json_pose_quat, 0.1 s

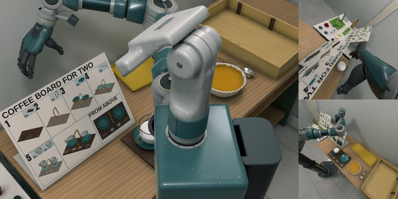R 448 -468 315, -2 -10 -99, 67 74 -9, 96, tips 15 -19 120, 21 112 121, 4 112 122, -13 113 118, -28 110 98. Base. Camera 133 440 1090, -1 -69 -72, -100 3 -1
{"arm": {"position": [0.448, -0.468, 0.315], "rotation": [0.009, 0.359, 0.932, -0.052], "gripper": 0.096, "thumb": [0.015, -0.019, 0.120], "index": [0.021, 0.112, 0.121], "middle": [0.004, 0.112, 0.122], "ring": [-0.013, 0.113, 0.118], "little": [-0.028, 0.110, 0.098]}, "base": [0.000, 0.000, 0.000]}

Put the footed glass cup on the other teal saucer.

{"arm": {"position": [0.491, -0.467, 0.301], "rotation": [0.013, 0.301, 0.951, -0.069], "little": [-0.028, 0.111, 0.098]}}
